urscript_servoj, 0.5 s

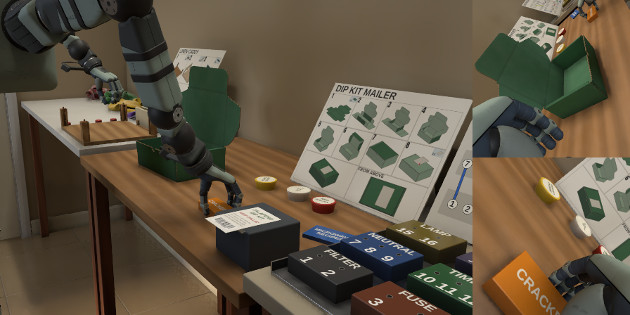R joints 128 68 -15 110 -15 20 -72, 381 -433 817, 1 0 -100, 100 -2 1, 45, tips 13 11 105, 18 68 105, 3 68 106, -11 68 102. L joints 53 97 118 134 37 -9 -104, 356 257 981, 8 -10 -99, -57 81 -13, 20, tips 13 -23 104, 17 -55 105, 3 -56 106, -11 -56 102. Torso joints 785. Base. Camera -124 -1331 1198, 51 83 -25, 85 -52 0
servoj([2.2423, 1.1812, -0.2674, 1.9196, -0.2643, 0.3450, -1.2500]) # right
rq_move(114) # right
set_thumb([0.013, 0.011, 0.105]) # right
set_index([0.018, 0.068, 0.105]) # right
set_middle([0.003, 0.068, 0.106]) # right
set_ring([-0.011, 0.068, 0.102]) # right
servoj([0.9174, 1.6893, 2.0609, 2.3459, 0.6545, -0.1500, -1.8189]) # left
rq_move(192) # left
set_thumb([0.013, -0.023, 0.104]) # left
set_index([0.017, -0.055, 0.105]) # left
set_middle([0.003, -0.056, 0.106]) # left
set_ring([-0.011, -0.056, 0.102]) # left
set_torso([0.785])
set_base([0.000, 0.000, 0.0000])

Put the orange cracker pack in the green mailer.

servoj([2.4559, 1.0765, -0.4636, 2.0121, -0.2694, 0.3318, -1.1817]) # right
rq_move(161) # right
set_thumb([0.013, 0.031, 0.100]) # right
set_index([0.017, 0.055, 0.103]) # right
set_middle([0.004, 0.061, 0.104]) # right
set_ring([-0.011, 0.064, 0.101]) # right
servoj([0.9172, 1.6899, 2.0604, 2.3459, 0.6536, -0.1504, -1.8195]) # left
rq_move(193) # left
set_thumb([0.013, -0.023, 0.105]) # left
set_base([0.000, 0.000, -0.0001])
